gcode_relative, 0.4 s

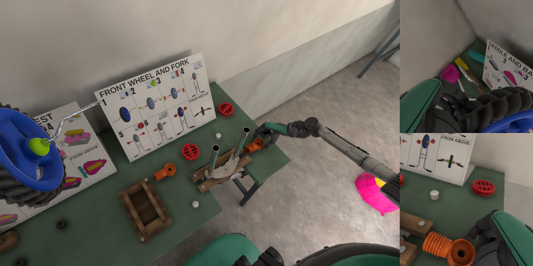R 404 -399 25, 1 46 -89, 100 -2 0, 22, tips 15 21 125, 15 72 126, 6 44 74, -10 40 66, -22 39 60. L 577 302 462, 0 -22 -98, -15 -96 22, 44, tips 16 -17 125, 21 -76 126, 4 -76 125, -12 -75 122, -28 -71 109. Base. Camera 192 106 804, 42 -34 -84, -57 -82 5

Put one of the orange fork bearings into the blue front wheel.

T1 G91 G1 X0.3 Y0.1 Z0.8 A0.0 B0.0 C0.0 S5.0
T1 M100 (thumb) 1.0 13.8 -4.0
T1 M100 (index) 1.9 -13.6 -3.9
T1 M100 (middle) 0.1 -0.2 -2.3
T1 M100 (ring) 0.0 -0.1 -2.2
T1 M100 (little) 0.6 -0.2 -1.7
T2 G91 G1 X-0.2 Y-0.9 Z-0.2 A0.0 B0.0 C0.0 S29.3
